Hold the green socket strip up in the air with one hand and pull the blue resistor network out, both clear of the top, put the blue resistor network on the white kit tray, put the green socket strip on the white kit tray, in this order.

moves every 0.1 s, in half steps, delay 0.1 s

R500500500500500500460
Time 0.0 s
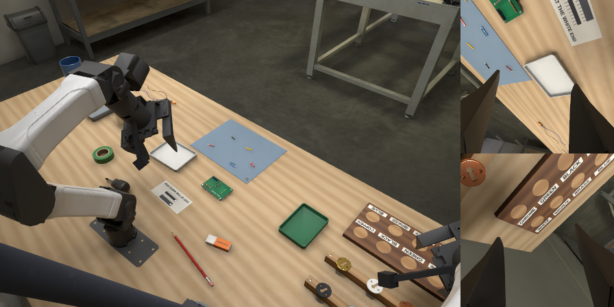C543 R588649326528585545469464588075 L453637399532587537406534500075

R498498513502498501460 L506492505499504502500
R495492533507492502460 L513480515496512507500
R491488553509488503467 L520474525493522512500
R488484569512486505500 L526478532492530515500
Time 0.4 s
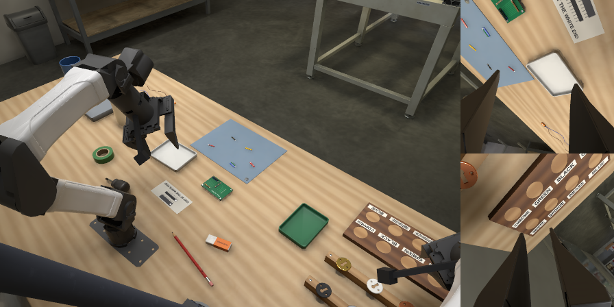C543 R587648331524584549466460585012 L455634402531589533405530506075

R482484577514484504500 L533490534491532517500
R476486579514482504500 L538496534491534517500
R474490577512482507500 L542506535491534517500
R472492580512484507500 L547512536491534517500
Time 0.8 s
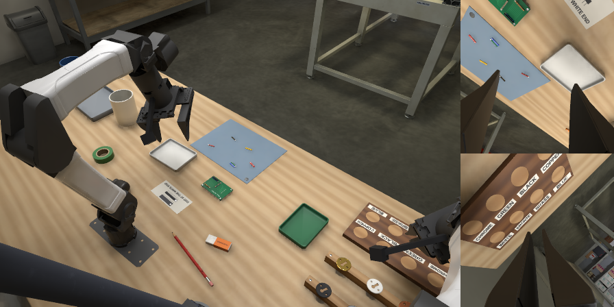C543 R583645346515580558458452577012 L462634409526594521406521526075

R472492578512484507500 L550522533491534519500
R465490576512482507500 L551526530493534519500
R462490572513482509500 L552534526493534517500
R457492572511482509500 L553542521491534517500
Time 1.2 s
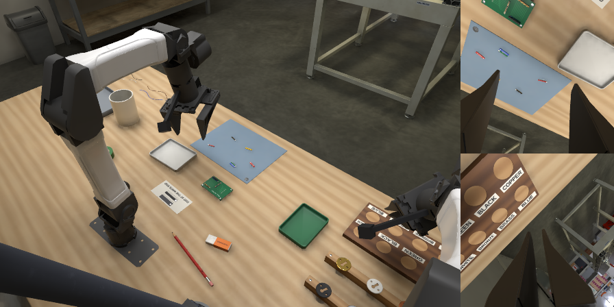C543 R577644360504576565452444568012 L473639415519597512412511546075

R461494562509486508500 L553550517491534519500
R467494550508488506500 L557554514491536519500
R478496532 L555562510491536517500
R489496518502496501500 L554572506491534517500
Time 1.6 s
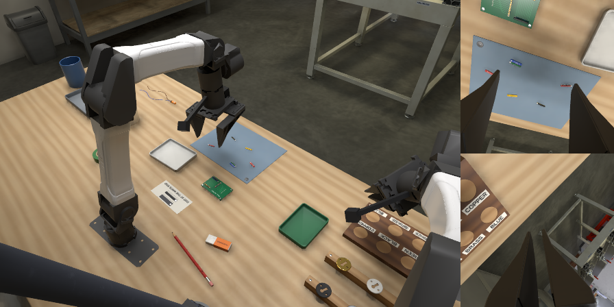C543 R570643369496572569449439561012 L484649419509599504424505564075

L544572501493530517500
L534562500495522512500
L521542500498514507500
L510520499
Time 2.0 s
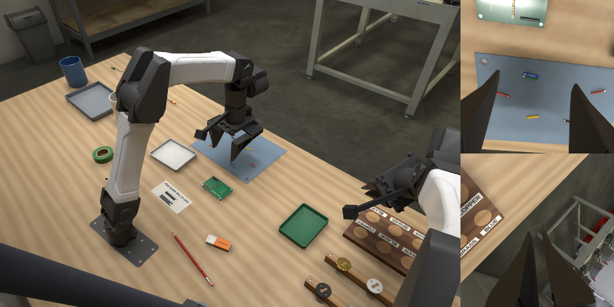C543 R570643370495572569449439560012 L491661419501600499434501575075

hold
hold
L501506502500502500460
L504524505498502501460
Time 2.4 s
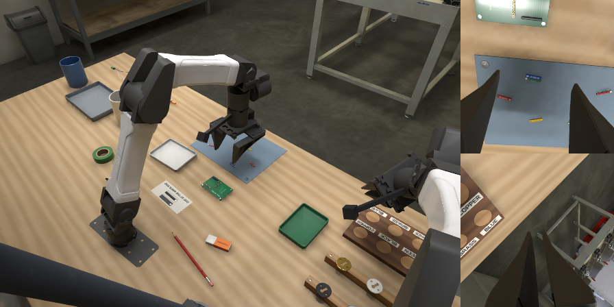C543 R570643370495572569449439560012 L491662419501600499435501576062

L507542508498504501472
L507556510498504501500
L505556511498504499500
L503548510
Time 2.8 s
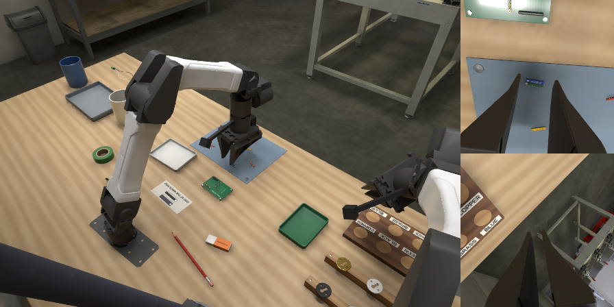C543 R570643370495572569449439560012 L492671421502600498437502577034

L502534508
L501520504
hold
L498506501
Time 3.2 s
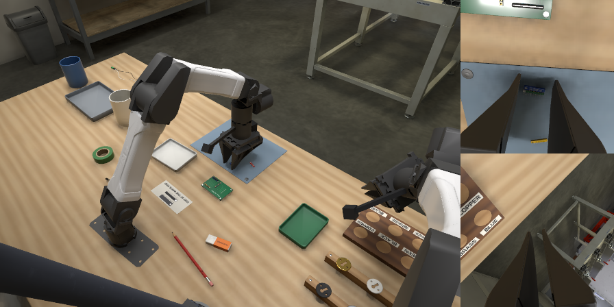C543 R570643370495572569449439560012 L493675422502600498437503577034

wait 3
L502504501
L507506502502502499500
L508506506502500499500
L506508505
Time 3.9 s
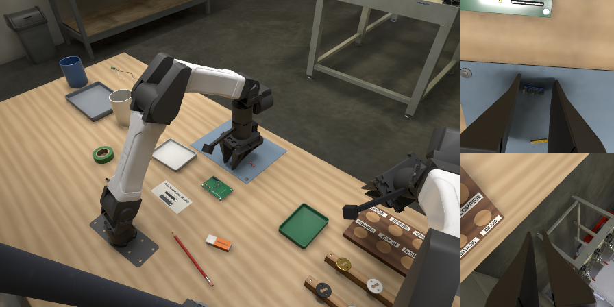C543 R570643370495572569449439560012 L494675422502600499437502578034

L505512503
L502512501
L502510501499500502500
hold
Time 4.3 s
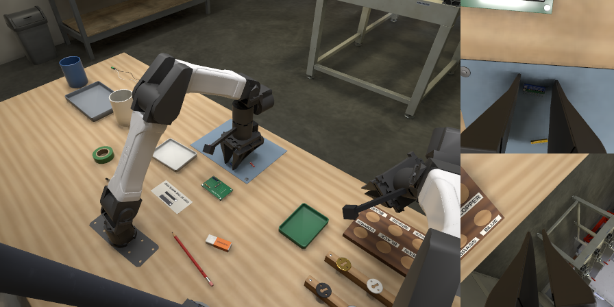C543 R570643370495572569449439560012 L494676423502600499437502578034

hold
L502510501500500500497
hold
L502512499500500500497
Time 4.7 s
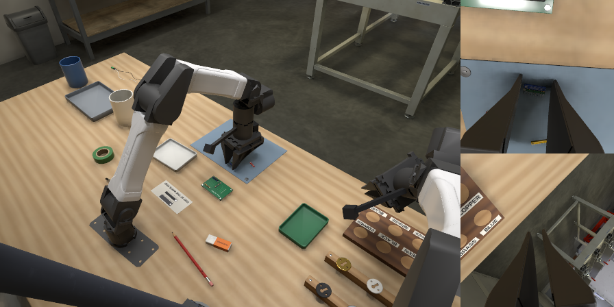C543 R570643370495572569449439560012 L494676423502600498437502578031

hold
L502512499501502502497
hold
L501512502500500500497
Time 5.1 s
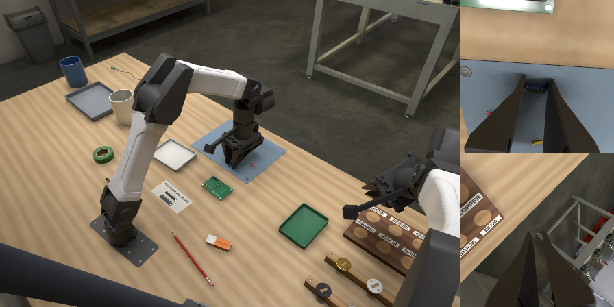C543 R570643370495572569449439560012 L494676422502600498437502578025

hold
L502512499501500502497
hold
hold
L501510504500500500496
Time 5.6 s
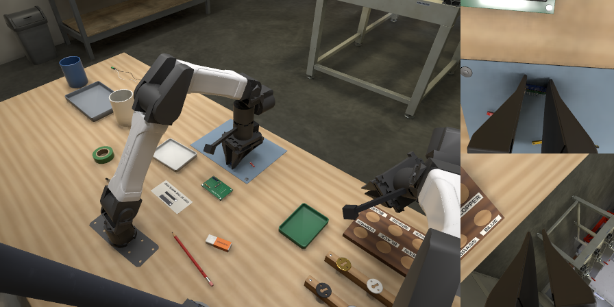C543 R570643370495572569449439560012 L494676423502600498434503575022

L501512502500500500509
hold
L501512502
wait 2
R479498525504494505500 L501492502500500500505
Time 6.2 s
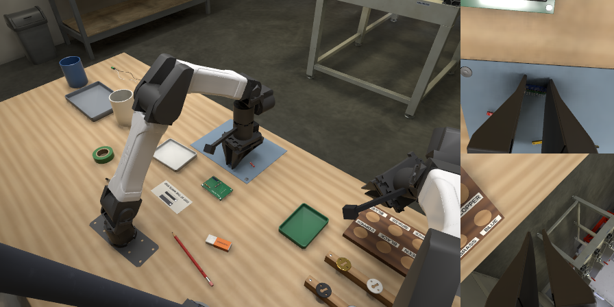C543 R570643370495572569449439560012 L494676423502600498437502578022

R455496551507486508500 L501472502
R430496572510478512500 L496448501501504498500
R417498578512476511500 L488428502501510496500
R406500575510474514500 L477410499501518491500
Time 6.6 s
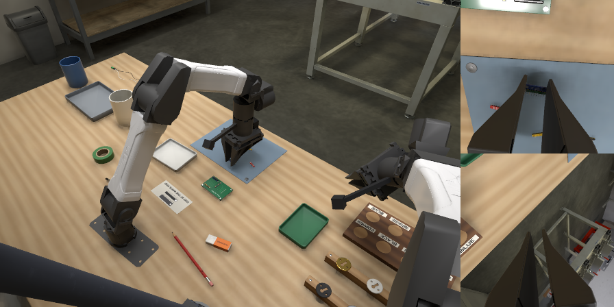C543 R559642382482568572446433551012 L493668422502600497439503579022

R400500570510474514500 L465404496500524487500
R396500563509474516500 L454408493499530484500
R392502556509474514500 L449420491499534484500
R388504551507474515500 L448436487501536483500
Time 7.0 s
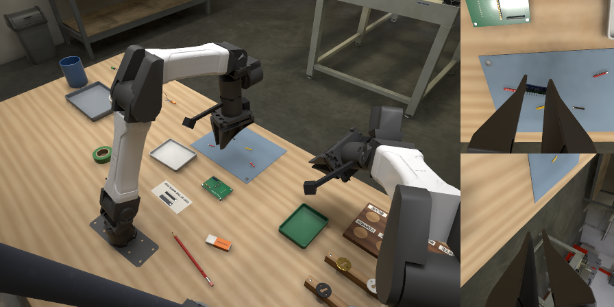C543 R539643394464561571445425537012 L485651421511599496456508589022

R384506546507474515500 L447448483502536485500
R383508540505474515500 L448458480504534484500
R382510532504474513500 L452468479505534484500
R380512524502474514500 L456476478505534482500
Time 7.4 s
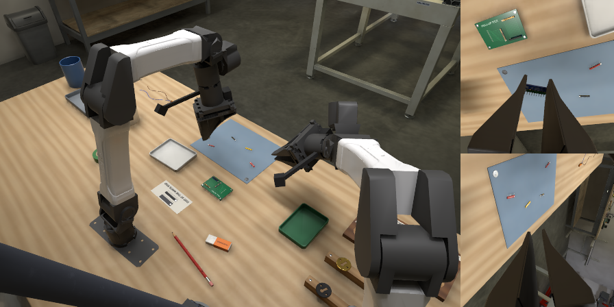C543 R517644402446554565448418524012 L475642418520598495479510597022

R381512516502474514500 L458484478507534483500
R380516510503474516500 L459494477509534483500
R380520504502474514500 L461504474509532483500
R379524495500472515500 L465514475511532482500
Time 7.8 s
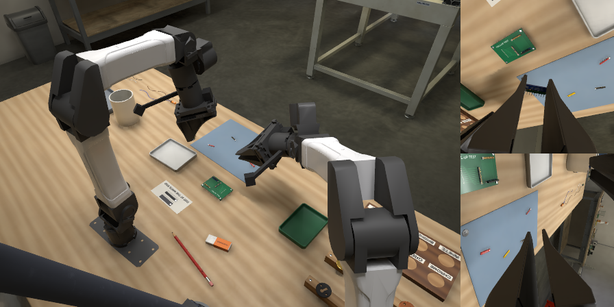C543 R494647404431547555452413514012 L467640414530595494503505600022

R384522490500474513500 L468526476514532483500
R404518486499478511500 L473544475516532483500
R428512484500484508500 L475558474514530485500
R457508488499490504500 L484562482511522488500
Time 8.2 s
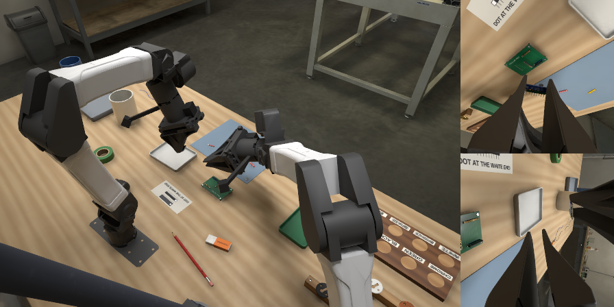C543 R475650402421542544457410508012 L461648409539592495524495597022

L493554492508512493500
L499534498505506496500
hold
hold
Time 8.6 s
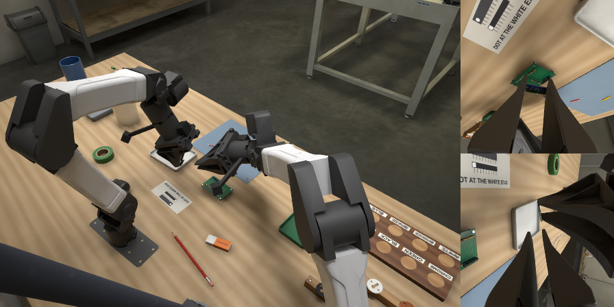C543 R473650401420541543457410507012 L460655408541591496529491595022

hold
R479514515
R461526529498498499500
R458530532
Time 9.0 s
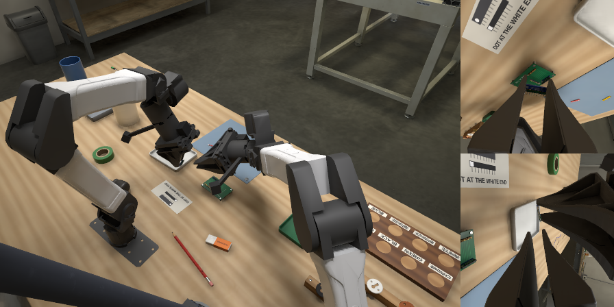C543 R469652404420541543457410507012 L460655408541591496529491595022

R467524521496500499500
R480514510
hold
hold
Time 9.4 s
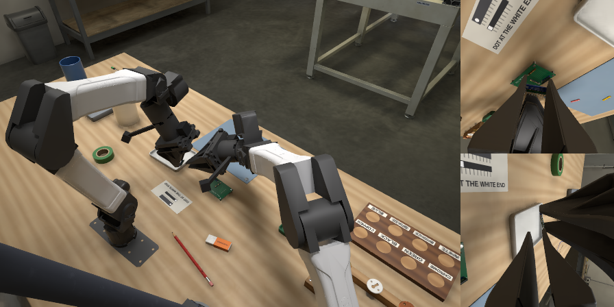C543 R465655407420542542457410508012 L460655408541591496529491595022

hold
R487504504500500500500
R479506506502500499500
R477506507
R483504505502500501500
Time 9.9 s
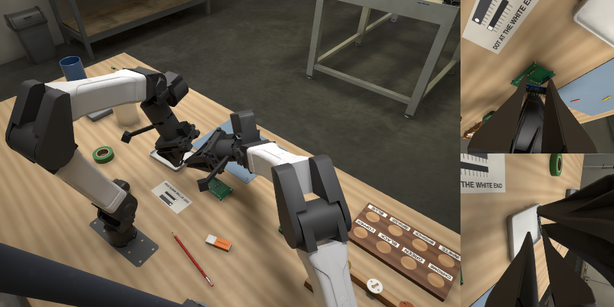C543 R463655408420542542457410507012 L460655408541591496529491595022

R489502505
hold
hold
hold
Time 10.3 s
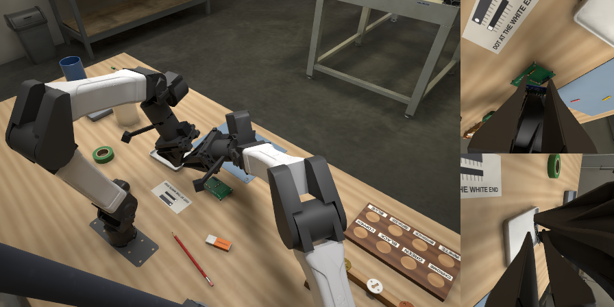C543 R461655408419541543458410506012 L460655408541591496529491595022

R498504501498502501488
hold
hold
R498506501499500498500
hold
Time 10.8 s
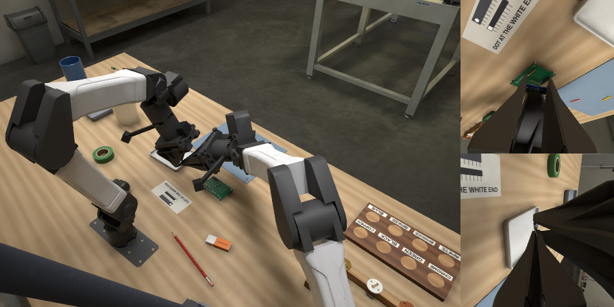C543 R461655408419541543458410507002 L460655408541591496529491595022

hold
R508496506502502501500 L484506501500498506492
R516488512504502501500 L469512501500496515500
R519480513504502501500 L454516501501494523500
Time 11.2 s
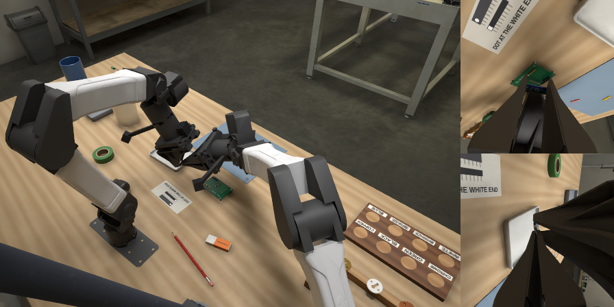C543 R462655409420541544458409507002 L459655408541591496529491595022

R526474517505504503500 L444520501501492529500
R533468519 L433522500500492535500
R538462522507506504500 L423522501500490540500
R543458524 L415524501501490544500
R546454528509506503500 L408524501500488548500
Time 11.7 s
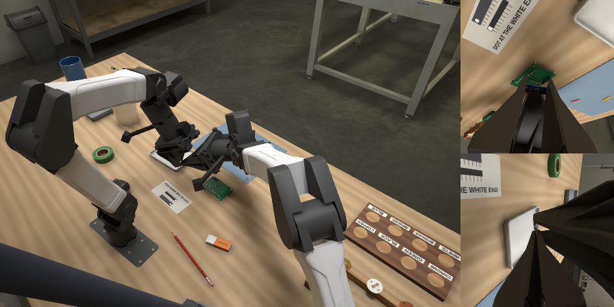C543 R463654409420541544458409508002 L457656408537593497529492595022

R541456523509506503500 L435516493499494536500
R520458511 L457506496501498523500
R504470501507500502500 L468504497501498516500
R504480499 L477502499500498513500
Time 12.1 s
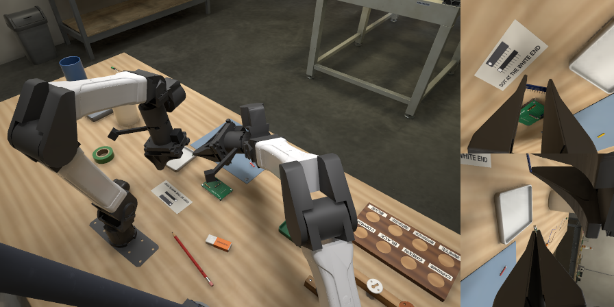C543 R470649414421538549460409506002 L446659408517599498526497597022

R504484501 L480502498499498511500
R504486501502500501500 L482502497499498509500
R504486501
L495502497
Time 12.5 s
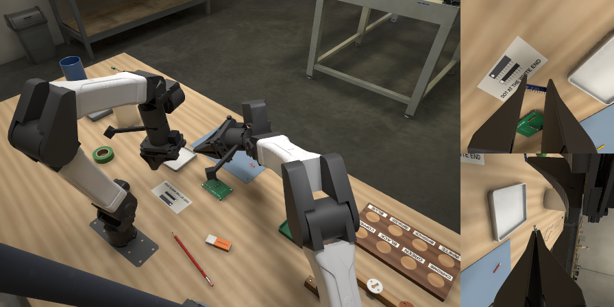C543 R471647414421537549460408505002 L442659408511599499525499597022

L497502497
hold
R507492502 L499500502501498502500
R521488502500504500500 L508494519500492500500
R539484503502506499500 L517488541500482500500
